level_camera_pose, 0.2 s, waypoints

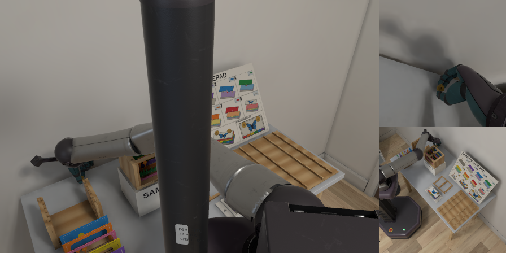R -395 783 813, 0 100 0, -23 0 97, 15, tips 15 33 125, 24 63 125, 6 63 126, -10 41 60, -21 40 55. Base. Camera 811, -1 57 82, 100 1 0
R401696453500600500477500597015t500500500i500500500m500500500r500500500l500500500 B500500500

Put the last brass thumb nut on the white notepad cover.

R402692452500600500477500597001t500506499i499497499m500497499r500501499l500501498
